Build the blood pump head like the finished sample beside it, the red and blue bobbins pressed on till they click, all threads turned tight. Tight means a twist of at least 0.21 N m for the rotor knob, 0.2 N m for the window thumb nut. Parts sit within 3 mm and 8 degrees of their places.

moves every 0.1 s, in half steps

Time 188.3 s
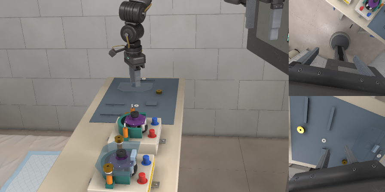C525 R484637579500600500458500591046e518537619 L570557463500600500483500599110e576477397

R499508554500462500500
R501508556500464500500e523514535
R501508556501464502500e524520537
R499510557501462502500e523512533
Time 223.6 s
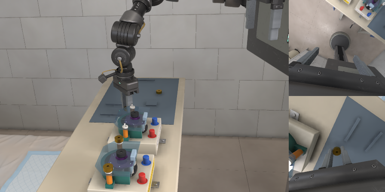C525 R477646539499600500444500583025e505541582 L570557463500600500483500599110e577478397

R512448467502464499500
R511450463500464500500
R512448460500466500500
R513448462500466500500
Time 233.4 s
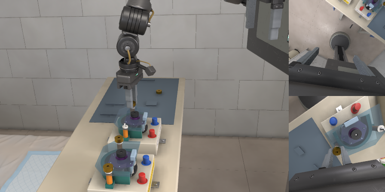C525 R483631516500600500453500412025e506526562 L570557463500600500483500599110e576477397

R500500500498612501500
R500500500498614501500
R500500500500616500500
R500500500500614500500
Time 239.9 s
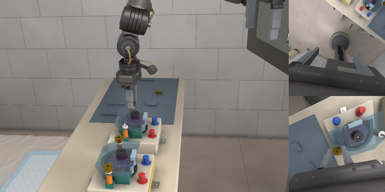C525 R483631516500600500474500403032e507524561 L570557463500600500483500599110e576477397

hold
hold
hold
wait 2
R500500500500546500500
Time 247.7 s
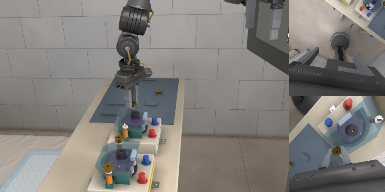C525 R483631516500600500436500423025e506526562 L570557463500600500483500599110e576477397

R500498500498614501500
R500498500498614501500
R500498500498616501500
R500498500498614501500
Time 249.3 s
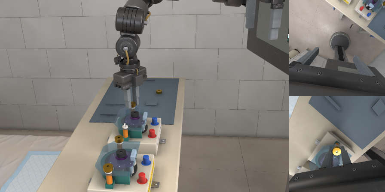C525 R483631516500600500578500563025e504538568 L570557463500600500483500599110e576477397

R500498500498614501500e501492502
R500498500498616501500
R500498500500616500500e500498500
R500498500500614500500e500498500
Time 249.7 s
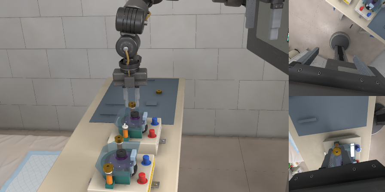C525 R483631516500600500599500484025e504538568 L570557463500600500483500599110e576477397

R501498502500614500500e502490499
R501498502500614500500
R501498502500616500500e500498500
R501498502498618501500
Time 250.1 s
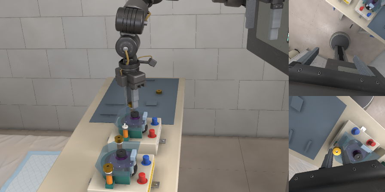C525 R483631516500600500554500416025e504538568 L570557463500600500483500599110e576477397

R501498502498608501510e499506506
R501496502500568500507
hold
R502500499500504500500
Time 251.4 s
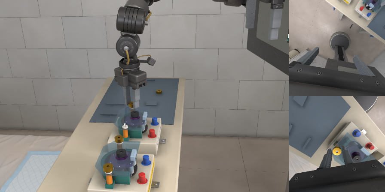C525 R483631516499600500578500438032e504535567 L570557463500600500483500599110e576477397

R502498499502388499500
R500500500502388499500
R500500500500386500500
R500500500500386500500e506472488
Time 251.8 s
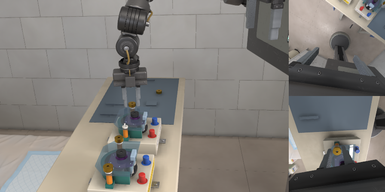C525 R483631516500600500599500515032e505531565 L570557463500600500483500599110e576477397

R501498502500388500500e504482492
R500498500500386500500
R501500502500388500500e500502503
R500500500500388500500
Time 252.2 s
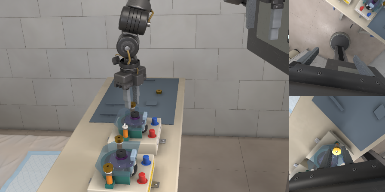C525 R483630516500600500557500582032e506528564 L570557463500600500483500599110e576477397

R500500500500388500500e500500503
R500500500500388500500e498506501
R500500500500388500500
R500500500500386500500e500502503
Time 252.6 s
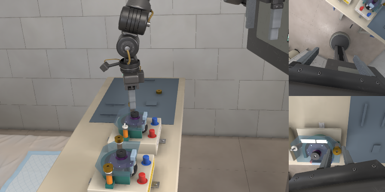C525 R483631516500600500479500598032e506528563 L570557463500600500483500599110e576477397

R500498500500386500500
R500500500500386500500e498506501
R500500500500388500500
R500500500500388500500e500502503
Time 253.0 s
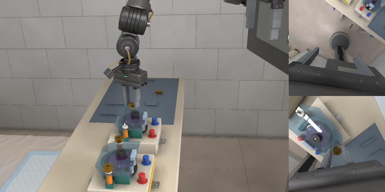C525 R483631516500600500414500550032e506528564 L570557463500600500483500599110e576477397

R500498500500388500500
R500500500500388500500e500500500
R500500500500388500500e498506504
R501500502500386500500e498504501
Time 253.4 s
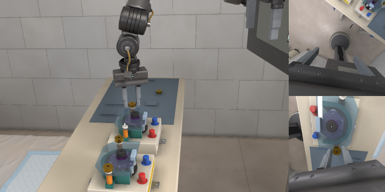C525 R483631516500600500404500471032e506528564 L570557463500600500483500599110e576477397

R500500500500396500500
R500500500500432500500
hold
hold
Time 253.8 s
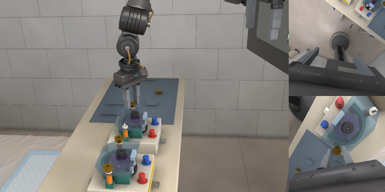C525 R483631516500600500430500428032e506526563 L570557463500600500483500599110e576477397

R500500500500500500469
hold
hold
hold
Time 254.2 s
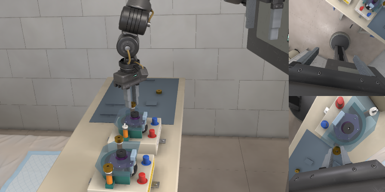C525 R483631516500600500430500428024e506526563 L570557463500600500483500599110e576477397

hold
hold
R500500500500544500500
R500500500500586500500
R500500500500606500500
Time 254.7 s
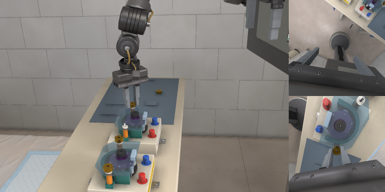C525 R483631516500600500408500460023e506529564 L570557463500600500483500599110e576477397

R500500500500606500500
R500500500500608500500
R500500500500608500500
R500498500500606500500
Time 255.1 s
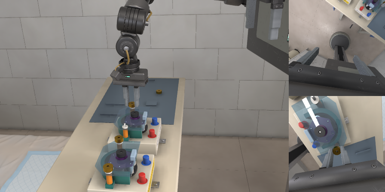C525 R483631516500600500407500536023e504534567 L570557463500600500483500599110e576477397

R500498500498606501500
R500498500498606501500
R500498500500606500500e498514501
R500498500500608500500e500498497
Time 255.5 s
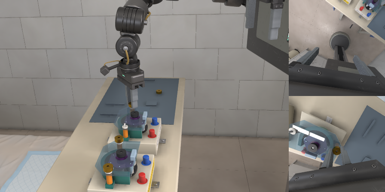C525 R483631516500600500459500591023e504539568 L570557463500600500483500599110e576477397

R500498500500606500500e500496497
R500498500500606500500e502492499
R500498500498604501500
R500498500501606502500e500498500
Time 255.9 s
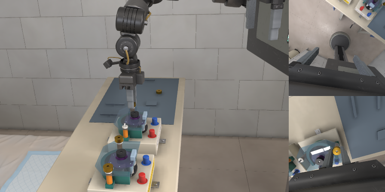C525 R483631516500600500534500594023e504538568 L570557463500600500483500599110e576478397

R498498501500608500500e500496500
R498498501500606500500e500494497
R498498501501606502500e500500500
R498498501501606502500e500498500
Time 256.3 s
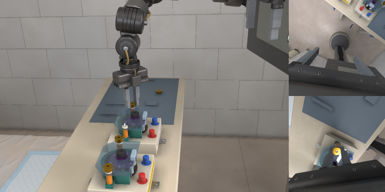C525 R483631516500600500590500543023e504538568 L570557463500600500483500599110e576477397

R498498501500606500500e500500500
R500498500500606500500e500500500
R501498502501600502500e500498500
R501498502501566502500
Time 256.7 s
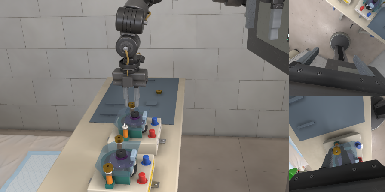C525 R483631516500600500597500475023e504538568 L570557463500600500483500599110e576477397

R501498502500528500500
hold
hold
hold
R500498500500504500510
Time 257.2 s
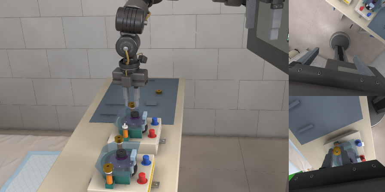C525 R483631516500600500595500470023e504538568 L570557463500600500483500599110e576477397

hold
hold
hold
R500498500500500500500
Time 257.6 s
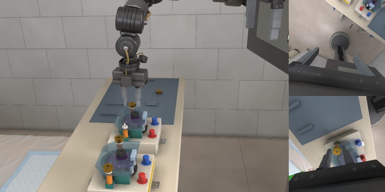C525 R483630516500600500595500468033e504538568 L570557463500600500483500599110e576477397

R501484502
R502468506500498500500e504470505
R508466519500490500500
R513476533500480500500
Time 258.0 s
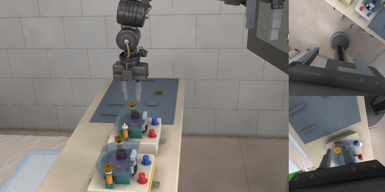C525 R484625519499600500596501473033e504534570 L570557463500600500483500599110e576477397

R517492548500472500500
R520506561500466500500
R524516573500464500500
R526522579500464500500
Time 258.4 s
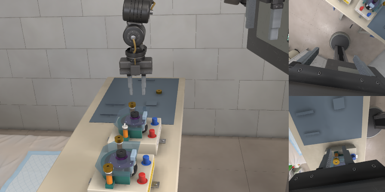C525 R488627532499600500600501497033e506532583 L570557463500600500483500599110e576477397

R526522579500464500500
R527522576502464499500
R528522575502462499500e518502565
R527522573500462500500e521502562
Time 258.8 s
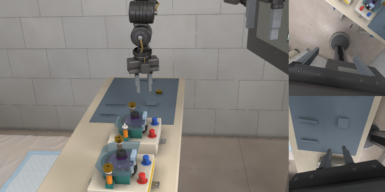C525 R494631548499600500597501525033e509534598 L570557463500600500483500599110e576477397

R524520573500462500500
R526520574500464500500
R526520574500464500500
R526522574502462499500
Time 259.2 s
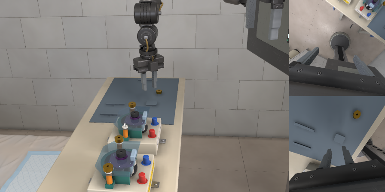C525 R499635562499600500588501547033e514535612 L570557463500600500483500599110e576477397

R526522571502462499500
R527522573502462499500e539528569
R526522574500462500500
R524520573500464500500
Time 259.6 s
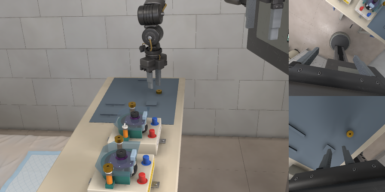C525 R504641579499600500570500572033e522540626 L570557463500600500483500599110e576477397

R525520570500464500500
R523516561500468500500e547528552
R517514548500476500500
R510510533500484500500
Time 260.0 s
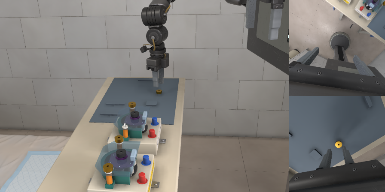C525 R509644591500600500553501585033e532545638 L570557463500600500483500599110e576477397

R504504515
hold
R500500500500498500500
hold
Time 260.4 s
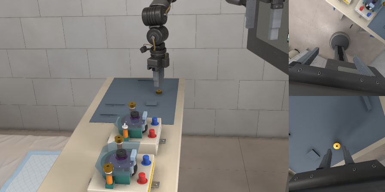C525 R509644592500600500551500586033e534545639 L570557463500600500483500599110e576477397

hold
R500512500
R500524500
R500536500
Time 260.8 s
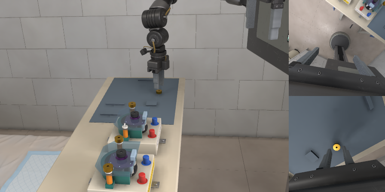C525 R509648592500600500551501586033e533547639 L570557463500600500483500599110e576477397

R499540498
R500534500
R500522500
R500510500
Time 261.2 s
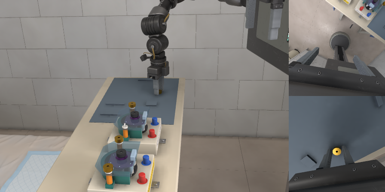C525 R509654592500600500551500586033e532551638 L570557463500600500483500599110e576477397

hold
hold
R500500500500500500467
hold
hold
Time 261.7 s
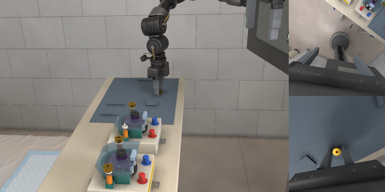C525 R509654592500600500551500586025e532551638 L570557463500600500483500599110e576477397

hold
hold
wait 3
R498482491500496500500
R494468479500492500500
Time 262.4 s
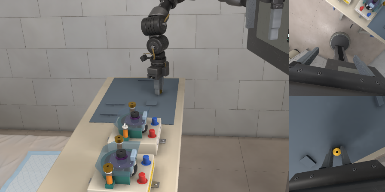C525 R509653592500600500550500587023e532550638 L570557463500600500483500599110e576477397

R487464454500480500500
R482466432502470499500
R478468418503462500500e444474435
R476470415500460500500e446472428
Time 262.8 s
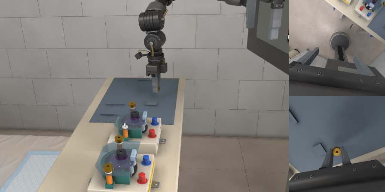C525 R505646579500600500532500595023e524546628 L570557463500600500483500599110e576477397

R475470413500460500500
R479470415500462500500
R479468415500462500500
R478470418500462500500
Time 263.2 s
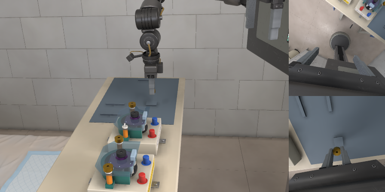C525 R501640561500600500504500600023e514541613 L570557463500600500483500599110e576477397

R476470415500460500500
R476470415500462500500
R477470416500462500500
R476468415498462501500e481472418
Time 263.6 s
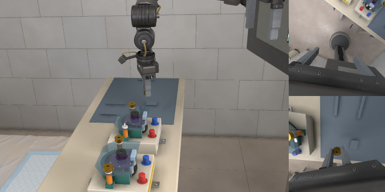C525 R495633543500600501476499597023e508537596 L570557463500600500483500599110e576477397

R476468415498464501500
R477470416500466500500
R480474424500470500500
R481478434500474500500
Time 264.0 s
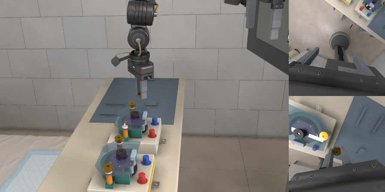C525 R491627526500600500452500588023e505532579 L570557463500600500483500599110e576477397

R487484452500476500500
R490492465500476500500
R489496463498476501500
R488500456498478501500
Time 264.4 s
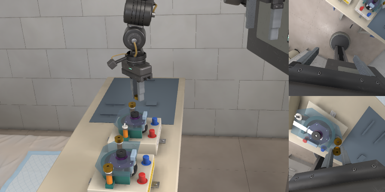C525 R488625516500600500437500578023e505531570 L570557463500600500483500599110e576477397

R490500455500480500500
R491500459500480500500
R490500462500478500500
R487500457500476500500
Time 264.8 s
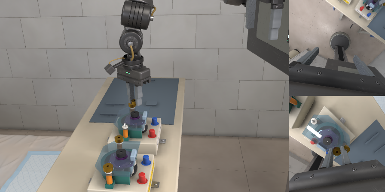C525 R486625507500600500426500567023e506531560 L570557463500600500483500599110e576477397

R483500440500474500500
R480500424500472500500
R478500418501470502500
R480500424500470503500
